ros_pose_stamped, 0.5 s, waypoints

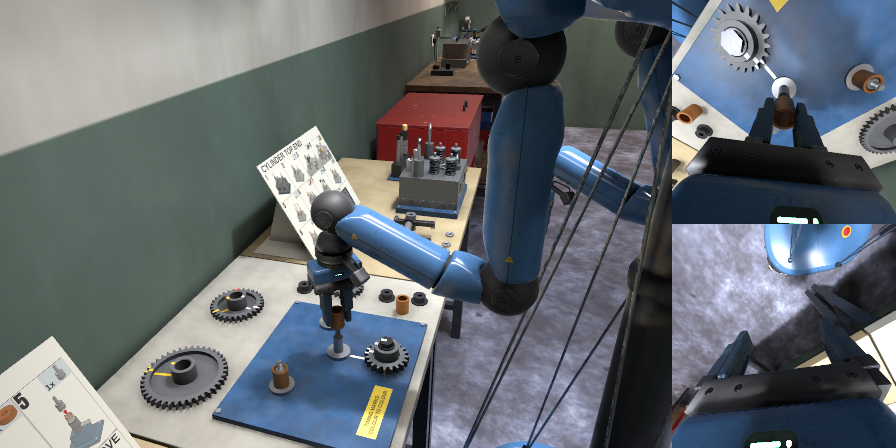R 251 -214 108, 0 0 -100, 0 100 0, 94. L 331 349 106, 0 0 -100, 34 94 0, 29. Base. Camera -303 866 697, 70 -57 -43, -65 -76 -4
right_pose: {position: {x: 0.2511, y: -0.2141, z: 0.1076}, orientation: {x: 0.000, y: -1.000, z: 0.000, w: 0.000}}
right_gripper: {position: 0.0940}
left_pose: {position: {x: 0.3315, y: 0.3493, z: 0.1061}, orientation: {x: -0.174, y: -0.985, z: 0.002, w: 0.001}}
left_gripper: {position: 0.0292}
base: {forward: 0.0000, left: 0.0000, turn_left: 0.000}

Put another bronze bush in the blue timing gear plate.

right_pose: {position: {x: 0.2513, y: -0.2136, z: 0.1068}, orientation: {x: 0.000, y: -1.000, z: 0.000, w: 0.000}}
left_pose: {position: {x: 0.3315, y: 0.3493, z: 0.0941}, orientation: {x: -0.175, y: -0.985, z: 0.000, w: 0.000}}
left_gripper: {position: 0.0190}
base: {forward: 0.0003, left: 0.0000, turn_left: 0.000}
